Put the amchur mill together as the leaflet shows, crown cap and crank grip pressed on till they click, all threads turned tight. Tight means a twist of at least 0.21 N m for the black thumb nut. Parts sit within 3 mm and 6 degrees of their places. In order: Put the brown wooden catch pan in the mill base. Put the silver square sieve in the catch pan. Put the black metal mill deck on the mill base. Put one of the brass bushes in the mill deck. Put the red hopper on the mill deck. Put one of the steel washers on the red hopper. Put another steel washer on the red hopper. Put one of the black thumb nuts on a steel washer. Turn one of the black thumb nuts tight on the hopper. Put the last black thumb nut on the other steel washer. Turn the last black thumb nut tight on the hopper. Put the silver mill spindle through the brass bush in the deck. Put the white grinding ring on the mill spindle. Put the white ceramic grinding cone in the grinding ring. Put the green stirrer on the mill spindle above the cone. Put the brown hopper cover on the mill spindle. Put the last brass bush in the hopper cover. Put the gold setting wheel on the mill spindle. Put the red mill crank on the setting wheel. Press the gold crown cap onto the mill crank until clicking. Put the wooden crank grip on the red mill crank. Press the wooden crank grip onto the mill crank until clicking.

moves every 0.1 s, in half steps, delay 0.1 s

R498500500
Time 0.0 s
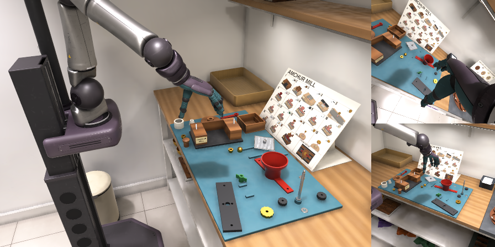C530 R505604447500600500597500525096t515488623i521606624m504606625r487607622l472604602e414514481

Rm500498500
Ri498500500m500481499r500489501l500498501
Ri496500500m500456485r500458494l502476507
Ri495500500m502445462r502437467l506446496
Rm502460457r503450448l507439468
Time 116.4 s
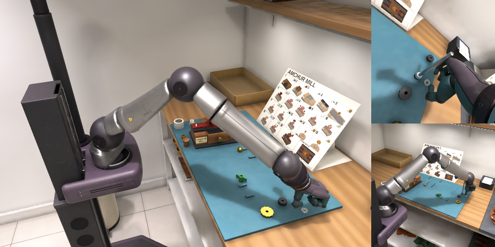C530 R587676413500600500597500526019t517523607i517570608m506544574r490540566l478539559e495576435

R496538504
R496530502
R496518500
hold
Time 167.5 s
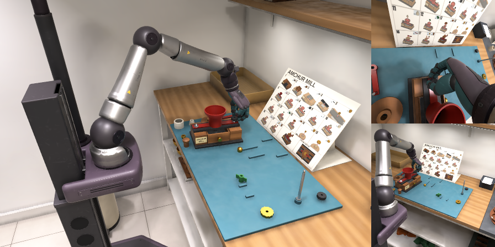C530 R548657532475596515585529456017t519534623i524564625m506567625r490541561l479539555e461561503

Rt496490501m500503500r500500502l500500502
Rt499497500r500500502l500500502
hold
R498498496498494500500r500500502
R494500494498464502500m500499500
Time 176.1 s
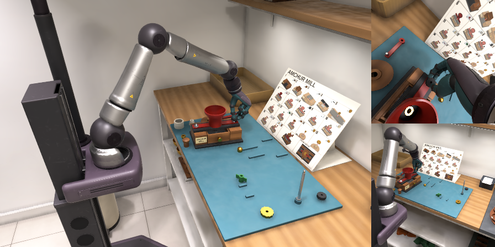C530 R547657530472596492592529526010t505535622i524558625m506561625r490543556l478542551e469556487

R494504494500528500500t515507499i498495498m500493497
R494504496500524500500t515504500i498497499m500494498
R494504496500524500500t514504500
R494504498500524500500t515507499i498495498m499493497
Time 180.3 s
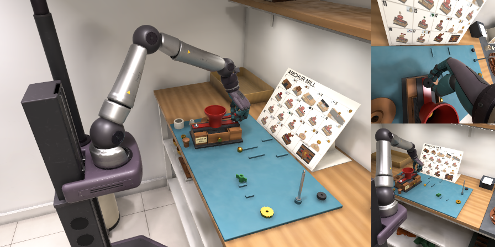C530 R548657527475596512585528455007t506535622i524558626m506556624r490543557l478542551e462560501

Rt510488502i500510500
Rt506491501i500504500m500504500r500499505
Rt504494500r500500502
Rt502497500r500500501
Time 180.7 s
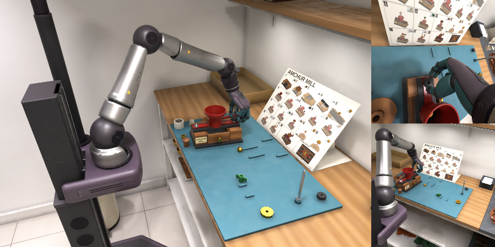C530 R548657527475596513585528455033t516522625i524570625m506570626r490541565l478540559e462560501

R498500502502482500500t498502500l500499500
R494504512502448500500
R494504516502416500500
R494502514502394498500t499502500
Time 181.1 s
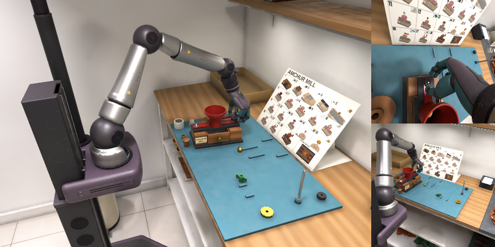C530 R548657528474596511588528462034t516522625i524570626m506570625r490541566l478539559e463559500

R496500508504386496500
R496498504508384494500
R496498502510384494500
R496498500514384494500
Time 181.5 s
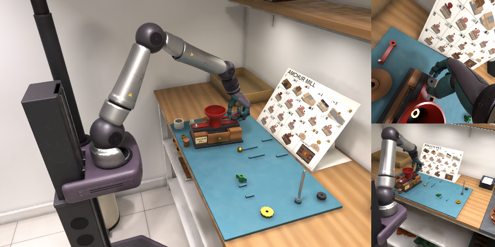C530 R547658530472596496594528518032t515523625i524570626m506570625r490541566l478539559e467556489

R498496500516384494500
R498496498520386498500
R500494498522386500500
R500496496522386504500
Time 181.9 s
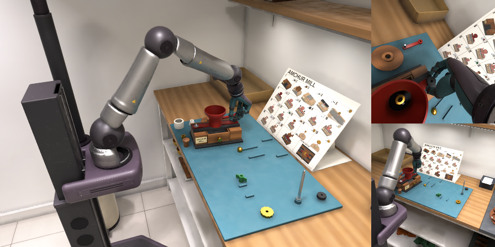C530 R547658530480597487566523572032t515523625i524570626m506570625r490541566l478539559e477556472

R500496496520404506500
R500496496516436506500
hold
hold
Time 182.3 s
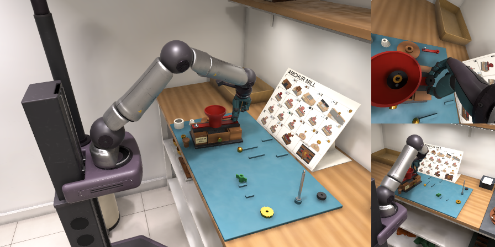C530 R547658530485598487519515597032t515523625i524570626m506570625r490541566l478539559e489565461

hold
R498500498500500500500
hold
R498500500
R496502504
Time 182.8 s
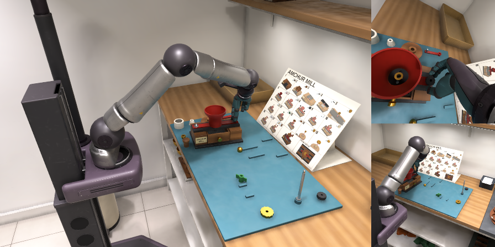C530 R547658529485598488514514598032t515523625i524570626m506570625r490541566l478539559e490566460

R494504508
R492504512
R492504512
R490504514
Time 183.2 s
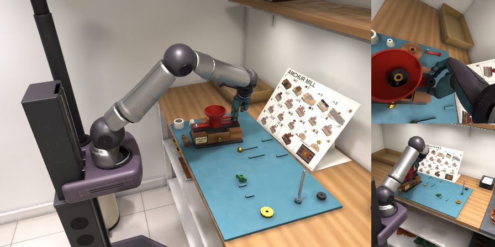C530 R547658530485598488514514598033t515522625i524570626m506570625r490541566l478539559e490566460

R488502514
R486502514t501505499
R486500514t502507499
R486500516t504509499
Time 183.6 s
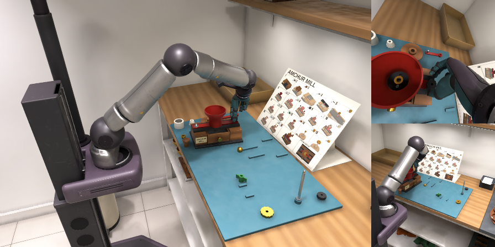C530 R546659532485598488514514598038t513518625i524570626m506570625r490541566l478539559e490566461

R488500518t505511499
R490498522t507513499
R490498524t508516498
R492498526t509519498
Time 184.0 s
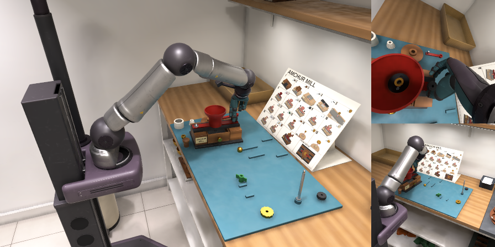C530 R545659533485598488514514598042t510513625i524570626m506570625r490541566l478539559e490566462

R498498498500500500500t510522497
R498498496t511526497
Rt511528496
Rt510526495
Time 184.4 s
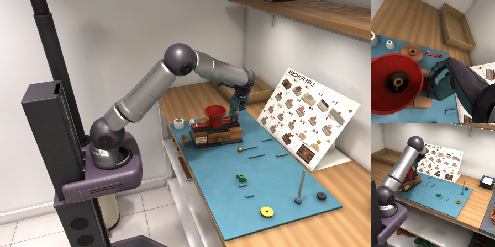C530 R545659533485598487514515598041t512515625i524570626m506570625r490541566l478539559e490566462

Rt509526495
Rt509526494
R490498506t509526494
R490498494t509526493
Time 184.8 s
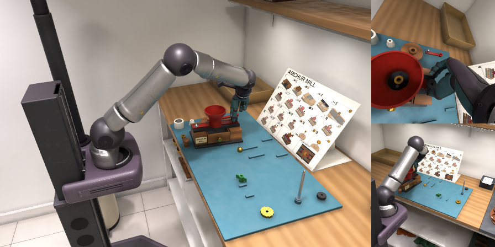C530 R546659532485598487514515598037t514519625i524570626m506570625r490541566l478539559e490566462

R488498484t509526493
R490498488t508525493
hold
Rt501512496
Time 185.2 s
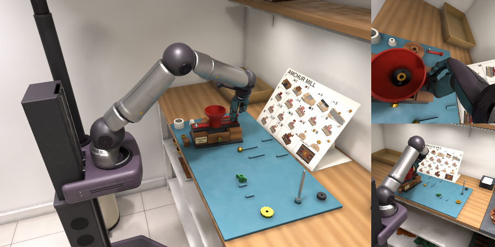C530 R544659530485598487514515598022t522533622i524570626m506570625r490541566l478539559e490565460

Rt498508498
Rt497505499
Rt495503499
R498496500t494501500
R498498496t493499500
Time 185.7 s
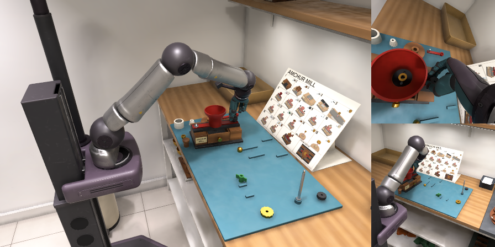C530 R544659530485598488514515598021t522535622i524570626m506570625r490541566l478539559e489565460

R496498492t493498500
Rt493496500
Rt494495501
Rt496495501
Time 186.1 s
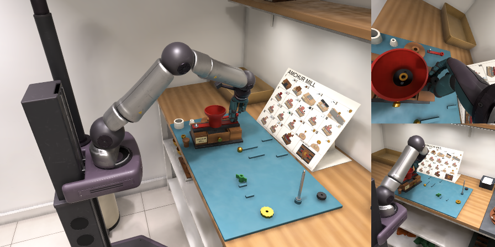C530 R544659529485598488514515598024t516531623i524570626m506571625r490541566l478539559e489565459

Rt499495501
Rt502496501
Rt503497501
Rm500499500
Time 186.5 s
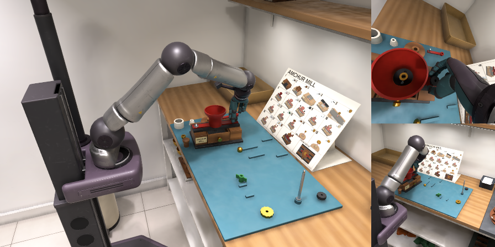C530 R544659529485598488514514598031t513525624i524570626m507571625r490541566l478539559e489565459

Rt501499500
R506494502m499498500
R514492506
R514492510486498492500
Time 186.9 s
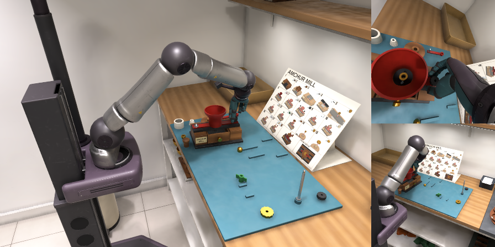C530 R544659529485598488514514598032t515523624i524570626m506571626r490541566l478539559e489565459

R508494510468496480500t500504500i500495500m500495500
R500494510464494478500t500505500i500494500m501495500
R496494506474496482500t500505500i500494500m501495500
Rt500500499i500494500m500494500
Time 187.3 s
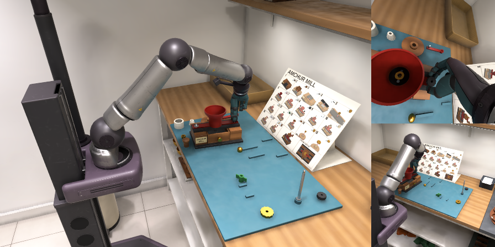C530 R546658530493596474514527595027t515524625i524566626m506566626r490541566l478539559e487563466

Rt501512497i499495498m500496498
Rt502524493i498490496m499491495r500500497l501501498
Rt504534488i497486494m499487493l501501497
Rr500500497
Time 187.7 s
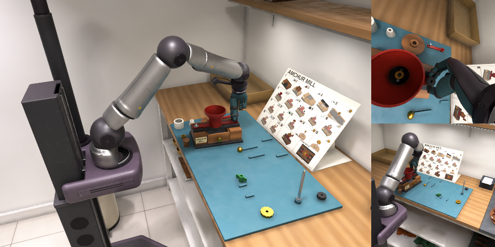C530 R546658530496596471514530594023t514526624i524564625m506564625r490541564l479539558e485562469

Ri498484495r500500497l501501498
Rl501501498
Rr500500497l500500498
Rl500500498
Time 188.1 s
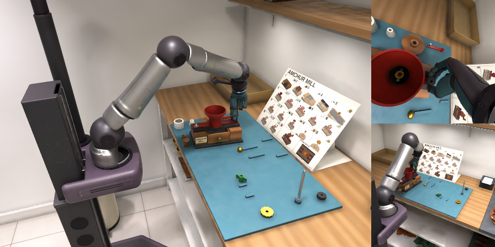C530 R546658530496596471514530594021t514527624i525564625m505563624r490541561l479540555e485562469

Rr500501497l500500498
hold
R500500500502510500500r500501498l500501498
R500500500502522500500
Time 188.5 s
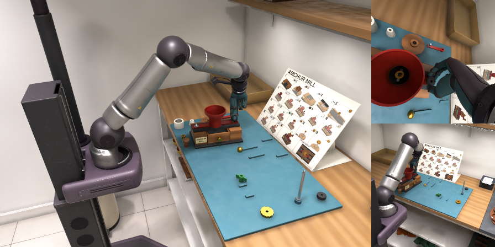C530 R546658530496595471514530594021t514528624i525563625m505563624r490541558l479540553e485562469

R500500500502536500500i496484494m500488495r500501498
R500500500500546500500
R502500500500556500500
R502500498500562500500
